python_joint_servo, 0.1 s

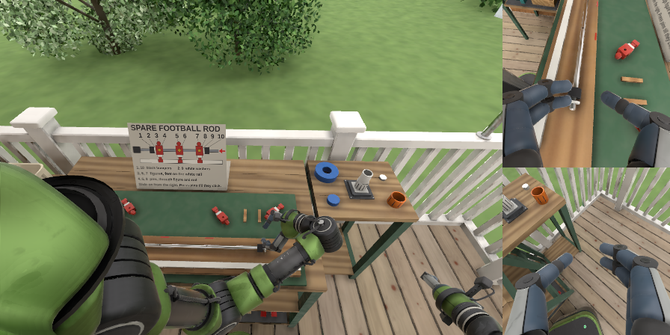R joints 28 -11 132 47 -85 75, 499 -331 184, 67 -22 -71, -30 -95 0, 39, tips 0 -29 146, 12 28 147, -12 28 147. L joints -31 9 96 -61 -106 -157, 440 173 108, -34 65 -68, 88 47 0, 38, tips 0 28 129, 12 -27 131, -12 -27 131. Torso joints 630. Base. Head 29 47. Camera 101 37 837, 60 33 -73, 48 -88 0
right.servo_j([0.481, -0.192, 2.308, 0.814, -1.490, 1.305])
right.gripper.move(0.039)
right.move_thumb(0.000, -0.029, 0.146)
right.move_index(0.012, 0.028, 0.147)
right.move_middle(-0.012, 0.028, 0.147)
left.servo_j([-0.544, 0.156, 1.673, -1.070, -1.853, -2.737])
left.gripper.move(0.038)
left.move_thumb(0.000, 0.028, 0.129)
left.move_index(0.012, -0.027, 0.131)
left.move_middle(-0.012, -0.027, 0.131)
torso.move(0.630)
base.move(0.000, 0.000, 0.000)
head.move(0.498, 0.819)

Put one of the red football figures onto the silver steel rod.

right.gripper.move(0.040)
right.move_thumb(0.000, -0.029, 0.145)
right.move_index(0.012, 0.027, 0.146)
right.move_middle(-0.012, 0.027, 0.146)
left.servo_j([-0.426, 0.110, 1.756, -1.057, -1.866, -2.672])
left.gripper.move(0.046)
left.move_thumb(0.000, 0.032, 0.129)
left.move_index(0.012, -0.031, 0.131)
left.move_middle(-0.012, -0.031, 0.130)
